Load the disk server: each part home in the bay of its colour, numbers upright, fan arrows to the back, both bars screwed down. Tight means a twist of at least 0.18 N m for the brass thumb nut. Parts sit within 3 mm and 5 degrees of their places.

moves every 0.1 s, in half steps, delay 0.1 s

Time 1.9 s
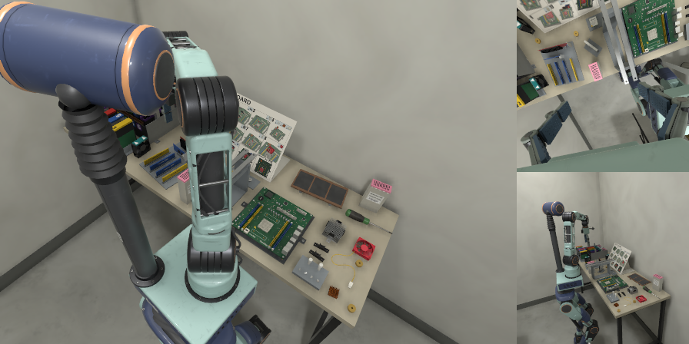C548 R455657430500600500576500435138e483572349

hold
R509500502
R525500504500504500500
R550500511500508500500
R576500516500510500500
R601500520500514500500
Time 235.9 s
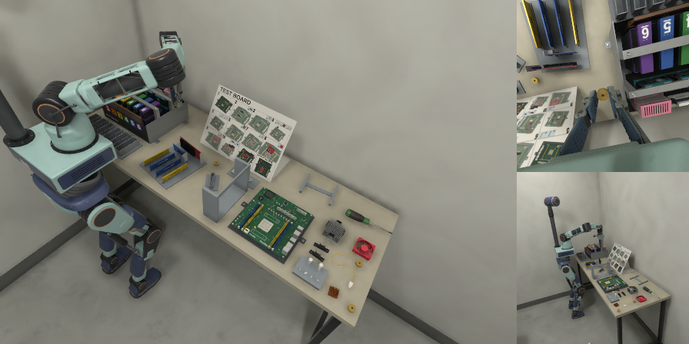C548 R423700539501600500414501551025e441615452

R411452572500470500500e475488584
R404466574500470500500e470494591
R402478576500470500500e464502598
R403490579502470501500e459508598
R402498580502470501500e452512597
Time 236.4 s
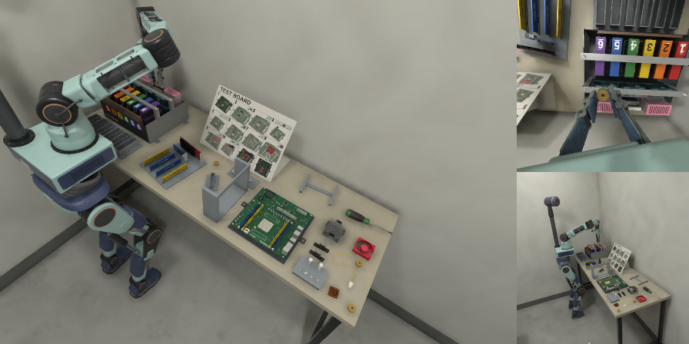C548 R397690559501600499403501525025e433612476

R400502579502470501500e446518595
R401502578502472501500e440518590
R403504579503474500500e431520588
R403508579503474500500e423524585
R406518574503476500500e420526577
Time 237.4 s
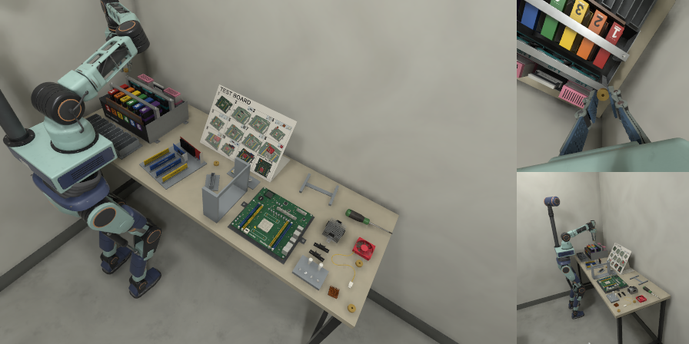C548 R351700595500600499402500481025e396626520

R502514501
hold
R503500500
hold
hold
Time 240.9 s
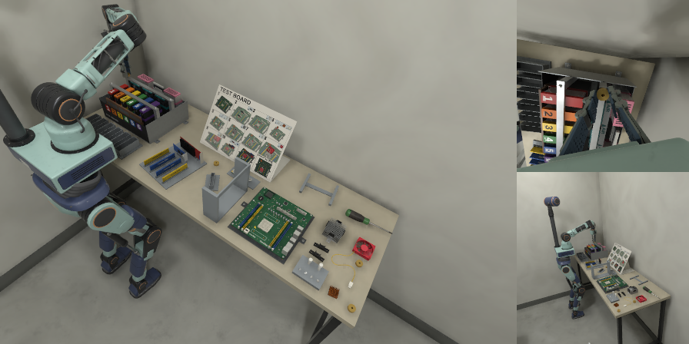C548 R351705596500600501527499596025e394621520

R500500500499616502500
R500500500500616500500e488484499
R498500499499616502500
R498500499499616502500
R498500499499614502500e486482499
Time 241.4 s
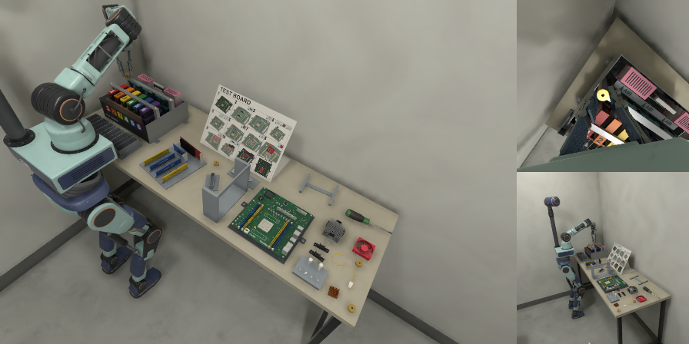C548 R351705596500600501598500521025e390616519

R498500499499616502500
R498500499499614502500e486484499
R498500499500614500500
R498500499500616500500
R498500499499614502500e484484498
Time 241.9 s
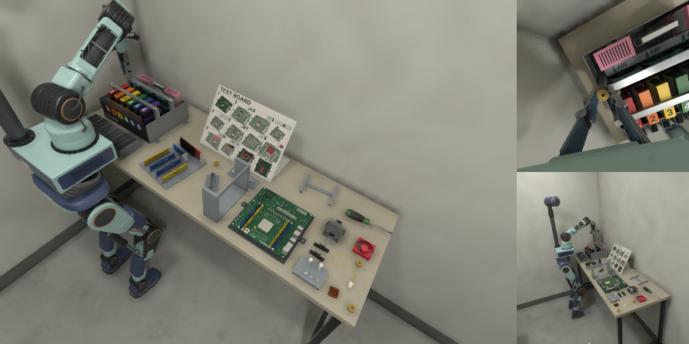C548 R351705596500600500564500423025e385610519

R498500499500616500500
R497500500500614500500
R497500500500616500500e480484497
R497500500500610500500
R497500500500596500500
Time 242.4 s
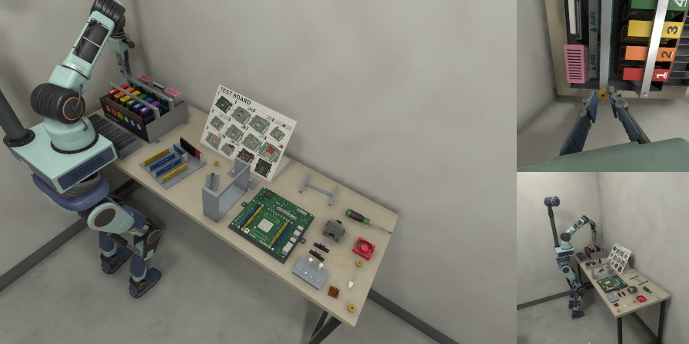C548 R351705595500600500461500408025e380606518

R497500500500574500500
R499500502500542500500
hold
hold
R499500502502500501510
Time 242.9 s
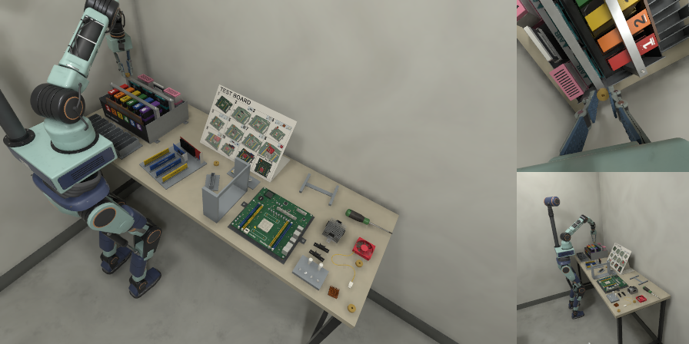C548 R351705595500600500424500435025e376603518

hold
hold
hold
R500500500500494500500
R500500500500470500500e512508501
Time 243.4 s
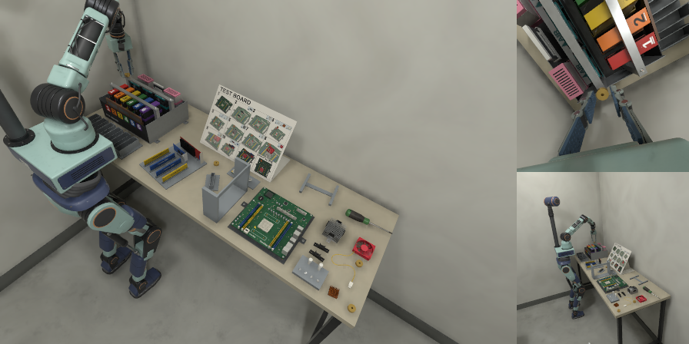C548 R351706596500600501425500434035e376603518

R500500500500442500500
R502500501500414500500
R500500500501394498500e525518504
R501500498501386498500
R501500498500386500500
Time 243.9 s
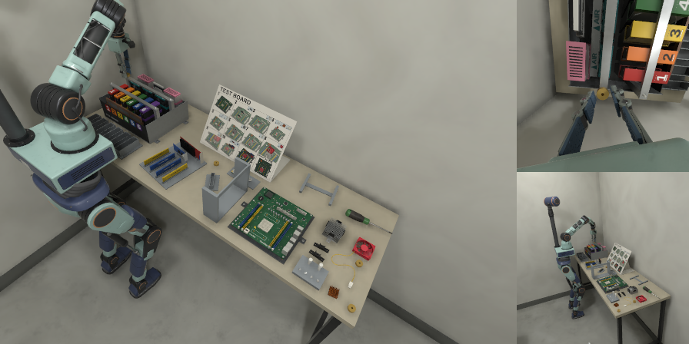C548 R351705596500600501488501401035e380606518

R500500500498388499500e522522504
R499502502500386500500
R500502500500384500500
R501500498500384500500e519520502
R498500499500384500500
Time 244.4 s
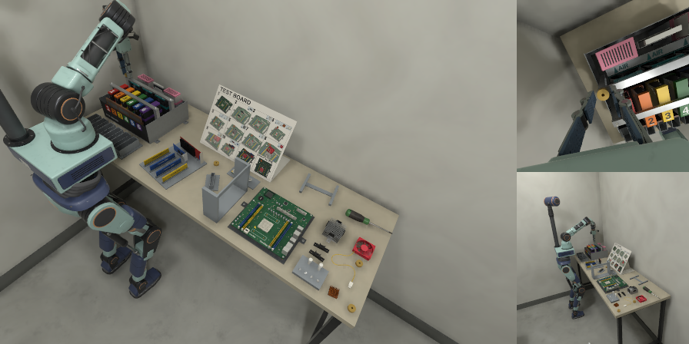C548 R351705596500600500582500443035e386611519

R502500501500386500500e516522502
R500500500501388498500
R500500500501386498500e516520502
R498502499500386500500
R500502500500386500500
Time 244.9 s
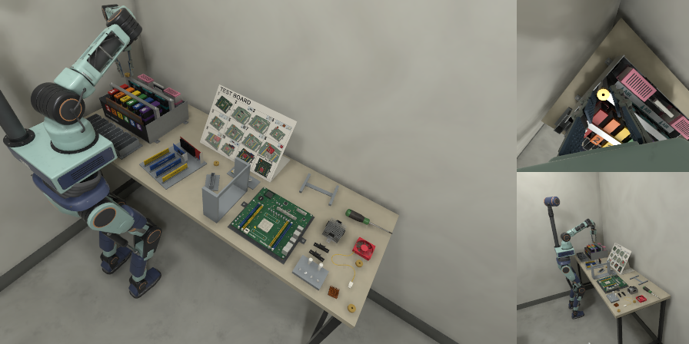C548 R351705595500600501589500546035e391616519

R500500500500384500500e510520503
R500500500500384500500
R502502501501386498500e510522503
R500500500501386498500
R498500499500386500500
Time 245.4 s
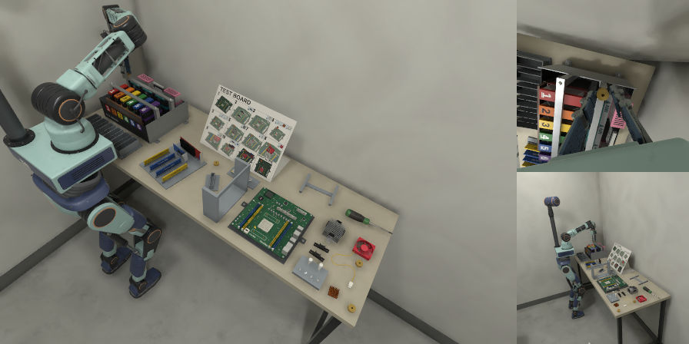C548 R351705596500600501500499600035e394622520

R500500500500386500500e509518502
R500500500500386500500
R500502500500386500500e506518502
R500500500501386498500
R500500500500390500500e506514499
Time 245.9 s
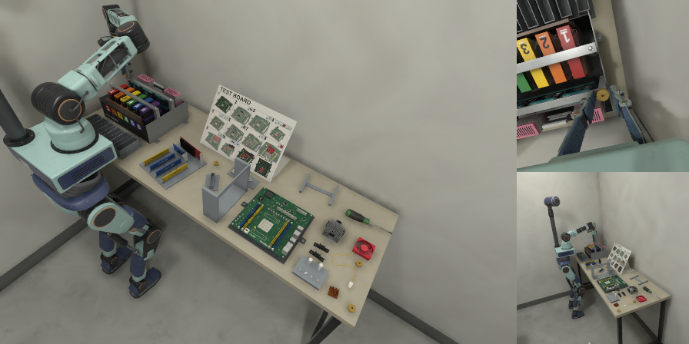C548 R351705596500600500411500546035e396626521

R500500500500404500500
R500502500500426500486
R500500500500460500500
R500500500500486500500
hold
